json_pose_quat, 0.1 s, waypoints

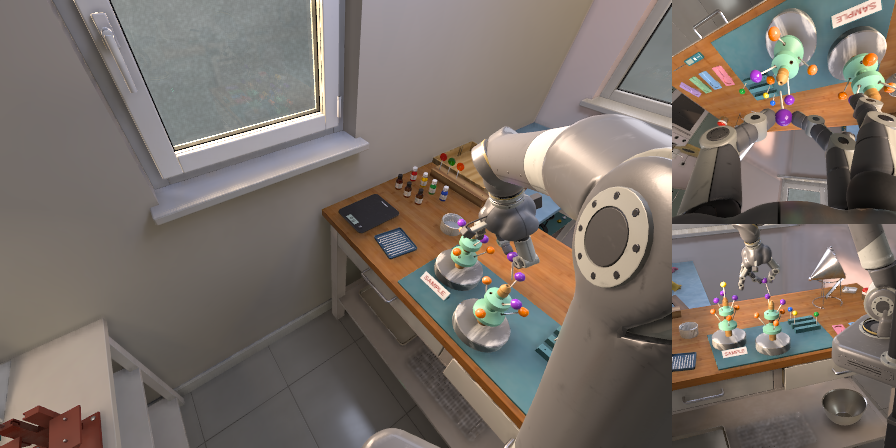R 585 -18 338, 12 -41 -90, 85 51 -12, 18, tips 0 -23 175, 30 95 177, 0 19 177, -30 98 175. Base. Camera 15 189 872, 66 28 -70, 39 -92 0
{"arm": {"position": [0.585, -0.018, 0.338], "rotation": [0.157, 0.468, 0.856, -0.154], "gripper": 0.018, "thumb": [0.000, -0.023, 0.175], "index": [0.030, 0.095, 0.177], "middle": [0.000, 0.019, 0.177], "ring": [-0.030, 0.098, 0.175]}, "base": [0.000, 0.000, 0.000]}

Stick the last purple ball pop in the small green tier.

{"arm": {"position": [0.585, 0.010, 0.323], "rotation": [0.159, 0.436, 0.868, -0.176], "gripper": 0.004, "thumb": [0.000, -0.010, 0.171], "middle": [0.000, 0.000, 0.170], "ring": [-0.030, 0.099, 0.175]}, "base": [0.000, 0.000, 0.001]}
